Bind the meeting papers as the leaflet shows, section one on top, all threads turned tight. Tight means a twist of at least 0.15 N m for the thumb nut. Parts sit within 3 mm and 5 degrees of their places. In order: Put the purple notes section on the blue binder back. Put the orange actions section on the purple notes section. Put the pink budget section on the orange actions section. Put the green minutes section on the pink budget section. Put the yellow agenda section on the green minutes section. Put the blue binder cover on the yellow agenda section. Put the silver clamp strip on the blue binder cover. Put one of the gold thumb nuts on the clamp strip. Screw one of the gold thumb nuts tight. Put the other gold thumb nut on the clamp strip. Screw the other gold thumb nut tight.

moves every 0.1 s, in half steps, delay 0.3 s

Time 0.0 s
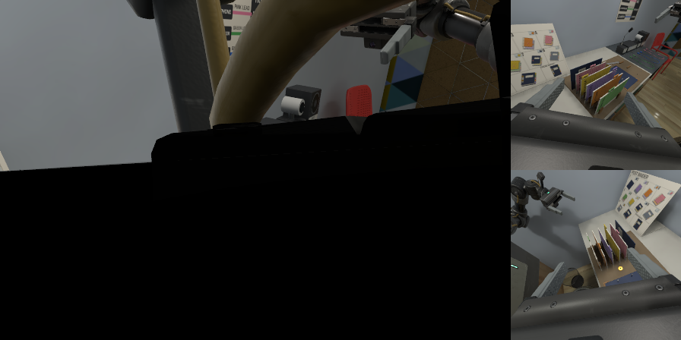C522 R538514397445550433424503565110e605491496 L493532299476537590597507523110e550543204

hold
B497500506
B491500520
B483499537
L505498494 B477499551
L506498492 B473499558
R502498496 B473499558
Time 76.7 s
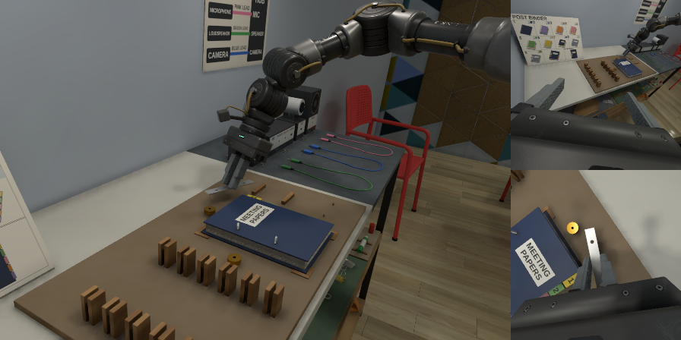C522 R496594447466590474439500579017e574504479 L525532262453537581588507548110e605543186

R512498451500536500500
R512500451500536500500e475490482
R515500450500536500500
R515500450500536500500
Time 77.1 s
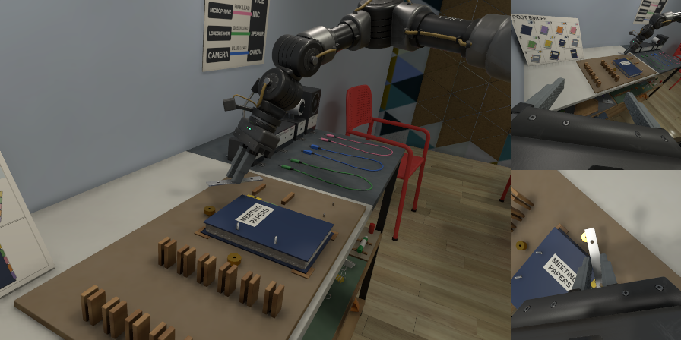C522 R499589438460590483460500592017e575501480 L525532262453537581588507548110e605543186

R515500450500536500500
R515500450501536498500
R516500448501536498500
R515500450500536500500
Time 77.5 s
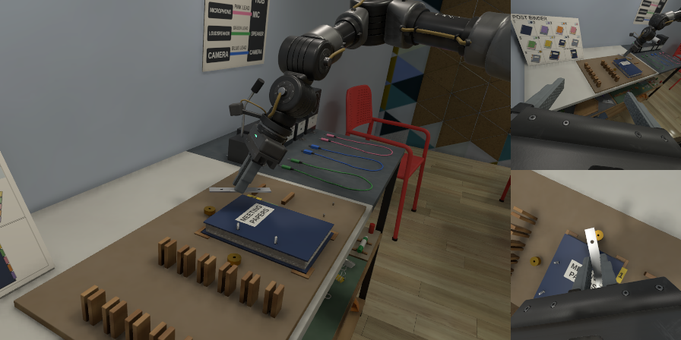C522 R502588427457590494485500599017e569499475 L525532262453537581588507548110e605543186

R514498451500536500500
R514498451500536500500
R515500450502536501500
R517504450502536501500e446484413
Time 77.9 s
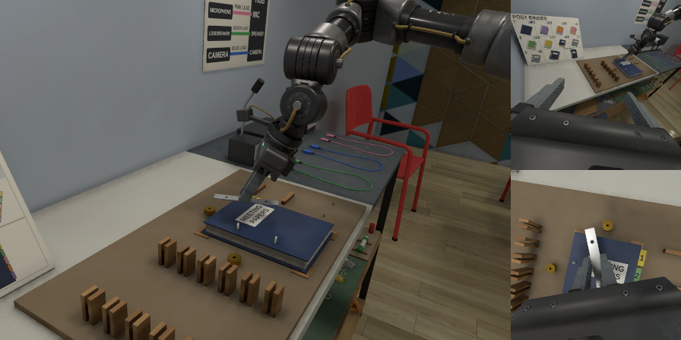C522 R505589417457590505511500599017e558498465 L525532262453537581588507548110e605543186

R517506450500536500500e450480405
R515512459500530500500e461480415
R512520470500522500500e472496438
R507516486500512500500e485504466
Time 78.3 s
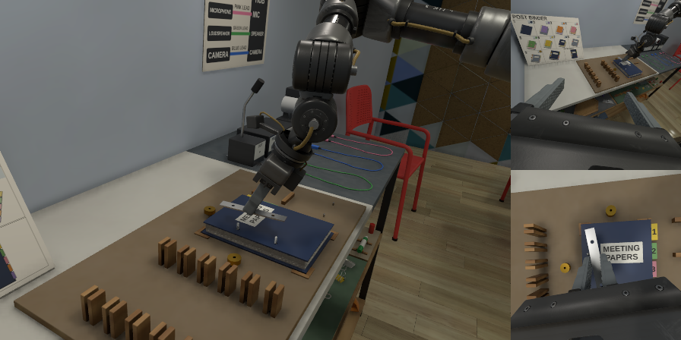C522 R509589407460590516536500593017e547496449 L525532262453537581588507548110e605543186

R502508496
hold
hold
hold
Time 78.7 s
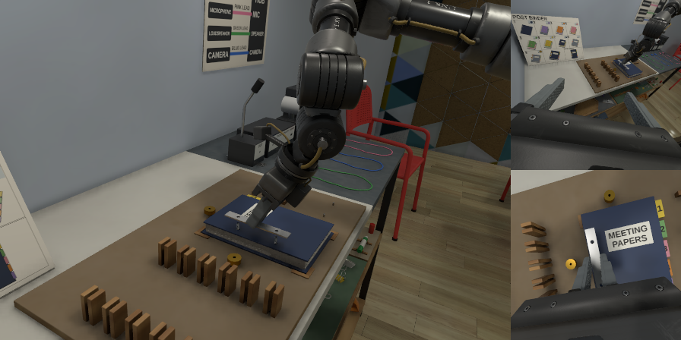C522 R510592401462590521548500588017e541494435 L525532262453537581588507548110e605543186

R500502500
R500506500
R502510501
R503512499
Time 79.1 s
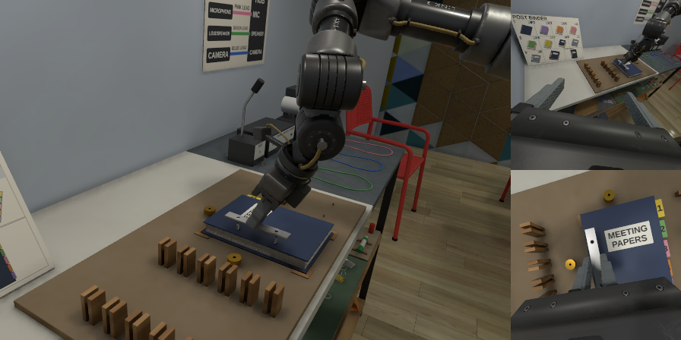C522 R510592401462590521548500588017e541494435 L525532262453537581588507548110e605543186

R501512498
R500512500
R500512500
R500512500
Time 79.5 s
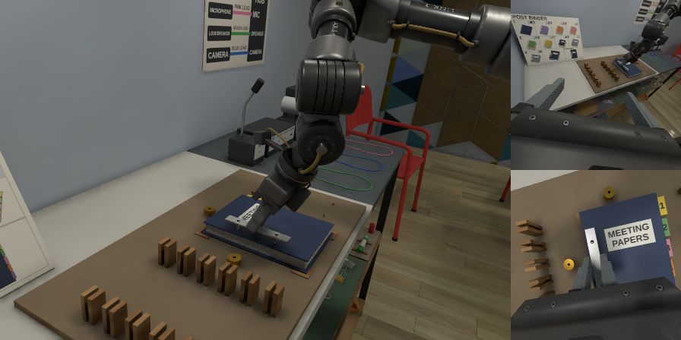C522 R511594401462590521548500588017e540496435 L525532262453537581588507548110e605543186

R500510500
R502508501
hold
hold
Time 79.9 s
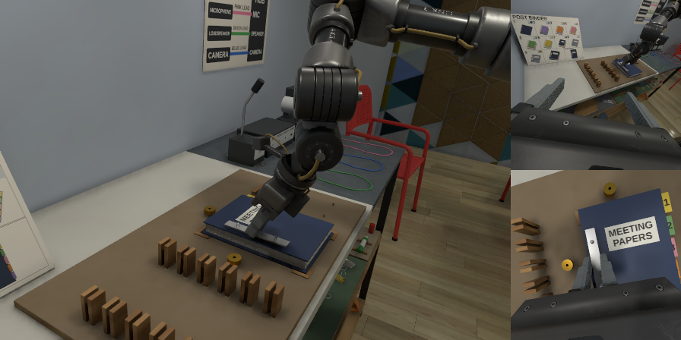C522 R511597401462590521548500588017e540498435 L525532262453537581588507548110e605543186

R500500500500500500513
hold
hold
hold
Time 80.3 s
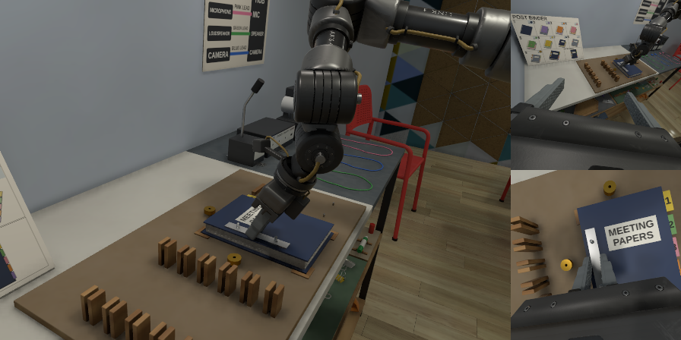C522 R511597401462590521548500588017e540499435 L525532262453537581588507548110e605543186

R500496500500500500510
R498478499
R497460496498496499500
R490456484499484497500
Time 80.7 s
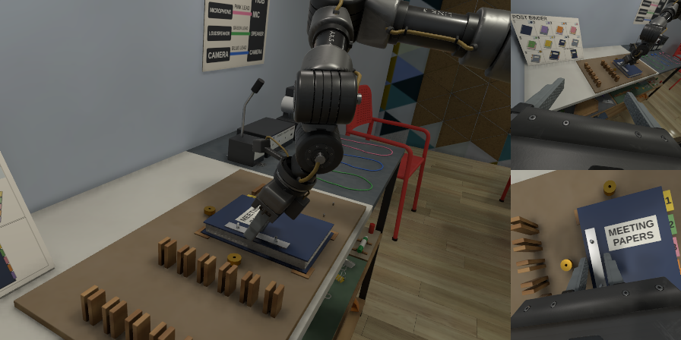C522 R511598401462590521548500588037e540499435 L525532262453537581588507548110e605543186

R482464474501474498500
R476482467501468498500
R473496463498464499500
R474512461498464499500
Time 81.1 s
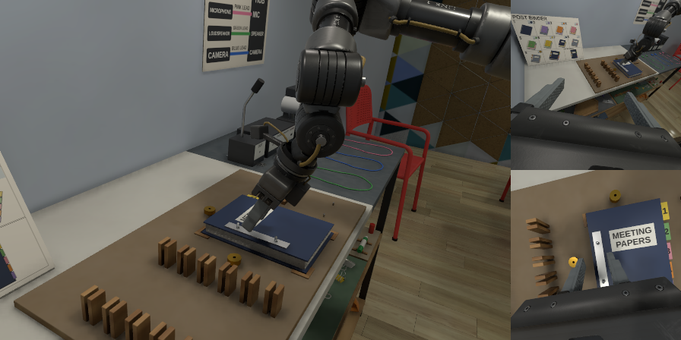C522 R509590399462591518542500591040e541494436 L525532262453537581588507548110e605543186

R477522465498466499500e496518498
R482532472499472497500
R487536481500482500500
R494526490500492500500
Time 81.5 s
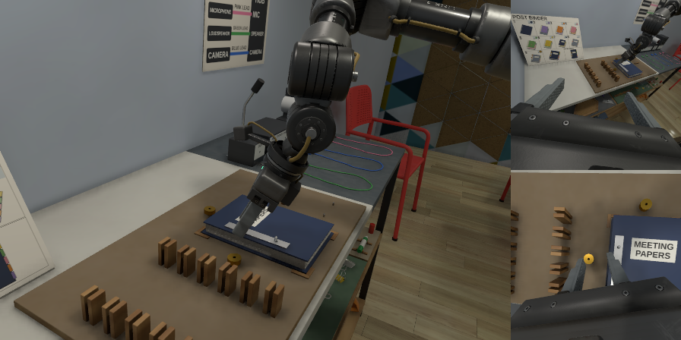C522 R504590391459591508518500598040e541494437 L525532262453537581588507548110e605543186

hold
hold
hold
hold
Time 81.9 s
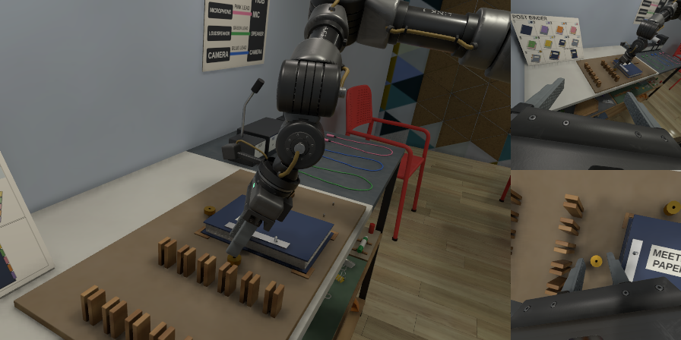C522 R501596388459591503506499600040e540499435 L525532262453537581588507548110e605543186

R501516498
R502530496
R502536496
R500532500
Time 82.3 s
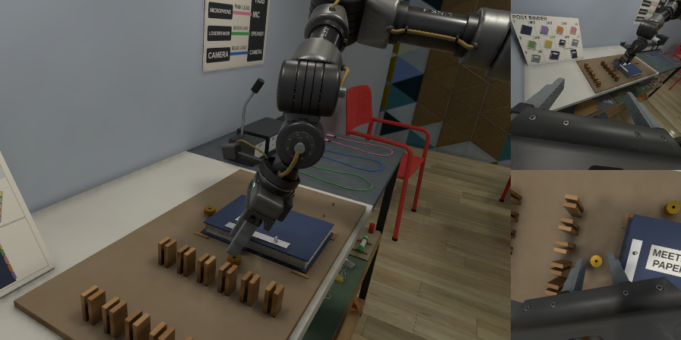C522 R502596388459591503507500600040e540499436 L525532262453537581588507548110e605543186

R500520500
hold
hold
R500500500500498500460
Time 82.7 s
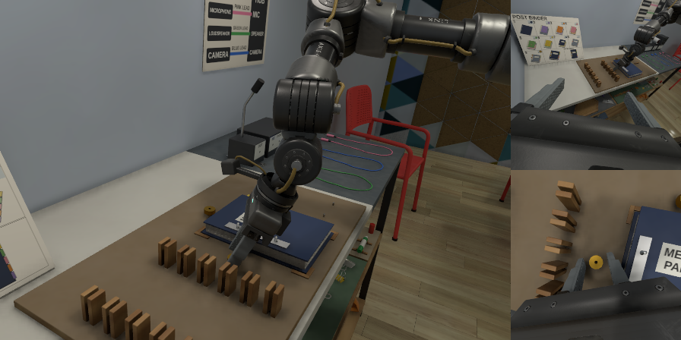C522 R502603387460591503507499600040e539504435 L525532262453537581588507548110e605543186

R500500500
hold
hold
hold
hold
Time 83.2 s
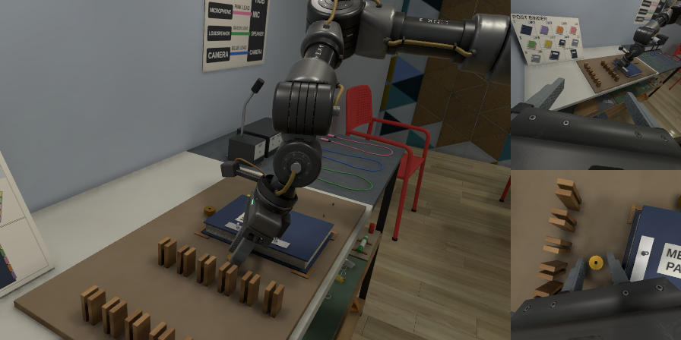C522 R502604387459591503506499600034e539505435 L525532262453537581588507548110e605543186

R500496500
R502476501
R507452503
R520430509500496500500
R538426518500492500500e522436533
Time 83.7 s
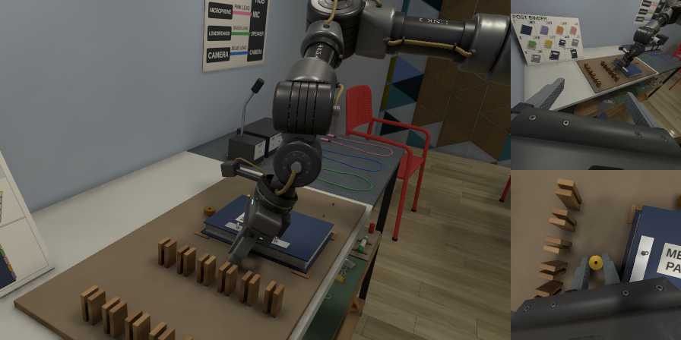C522 R502603387459591503506499600024e539505435 L525532262453537581588507548110e605543186

R563448530500488500500e529452547
R580482538500486500500e532476555
R569510533500488500500e522506546
R543526521499492497500e512522530
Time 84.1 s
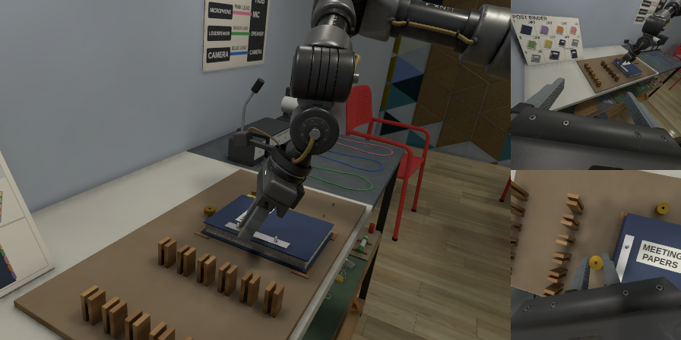C522 R507589390459591501502500600024e542495439 L525532262453537581588506548110e605543186

R521522508
R506510501500498500500
hold
hold
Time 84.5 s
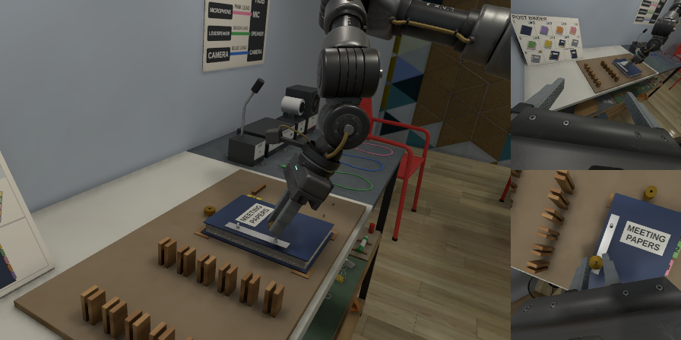C522 R519591395459591498495500600024e547494448 L525532262453537581588507548110e605543186

hold
R501502503
R502506501501500498500
R500510500
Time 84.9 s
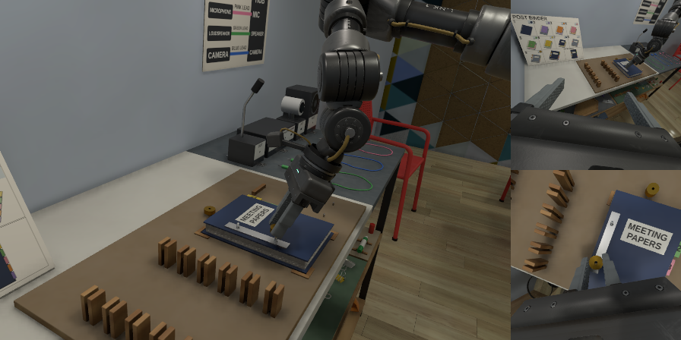C522 R520592395459591498494500600024e547495449 L525532262453537581588507548110e605543186

R500512500
R500512500
R500512500
R500508500
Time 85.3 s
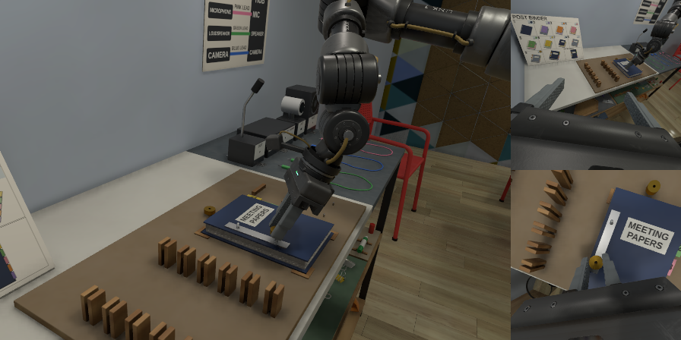C522 R520593395460592498494500600024e547496449 L525532262453537581588507548110e605543186

hold
hold
R500500500500500500511
hold
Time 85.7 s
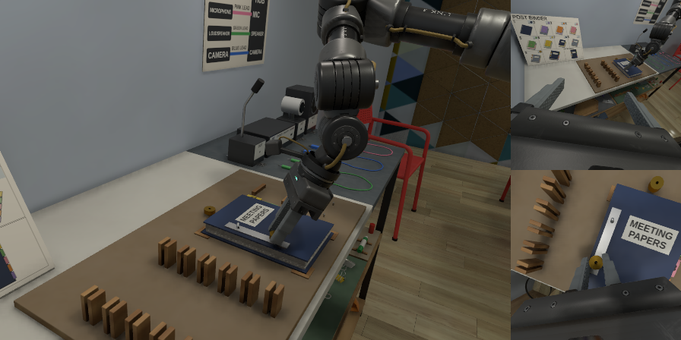C522 R520595395460592498494500600024e546498449 L525532262453537581588507548110e605543186

hold
hold
R502500501501500494500
R502502501500500480500
R502502501502500468500
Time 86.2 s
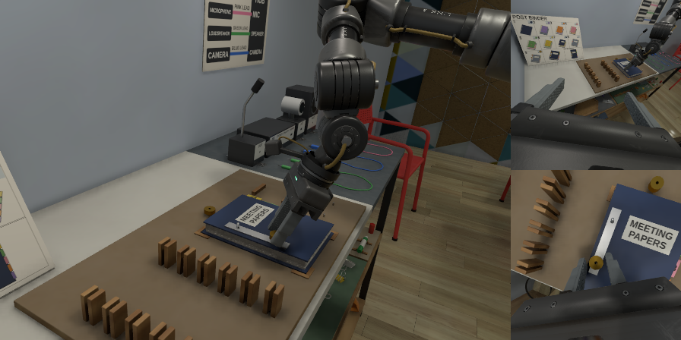C522 R520595395460592498494500600035e546498449 L525532262453537581588507548110e605543186

R504502502503500461500
R504500500503500461500
R504498500503500461500
R504498500502486468500
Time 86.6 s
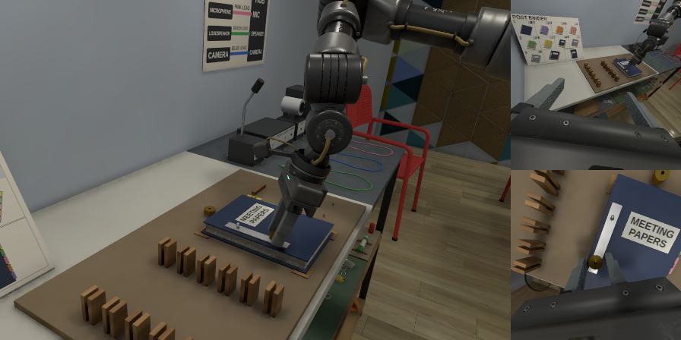C522 R520596395475597499494500600035e546497448 L525532262453537581588507548110e605543186

R503498499502448481500e492486479
R500500500501414494500
R499500502500400500500
R500498500500398500500
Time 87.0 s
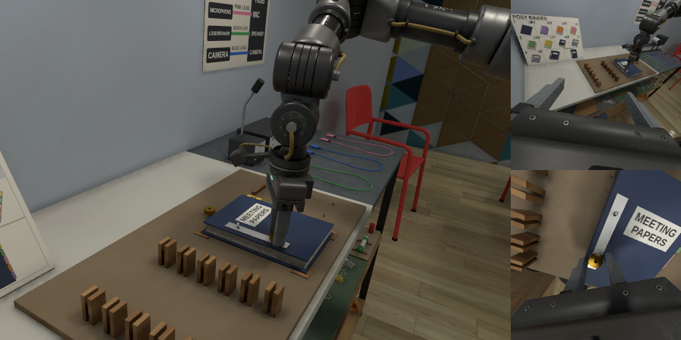C522 R521596395499600500486500599035e544496443 L525532262453537581588507548110e605543186

R502500501500398500500e498478486
R500500500500398500500
R499500502500398500500
R500500500500400500500
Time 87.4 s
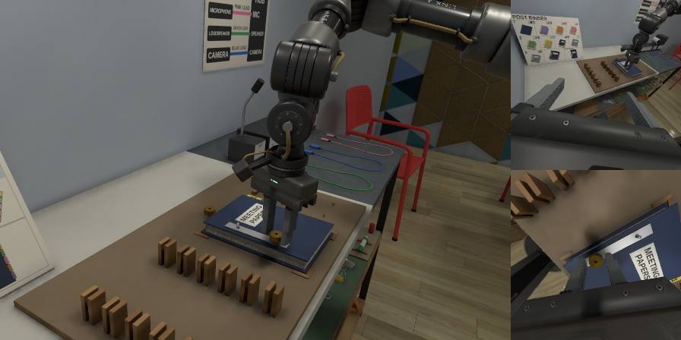C522 R521596395500600500424500566035e543492441 L525532262453537581588507548110e605543186

R500500500500400500500e500500500
R500498500500398500500
R500500500501398498500
R500500500501400498500
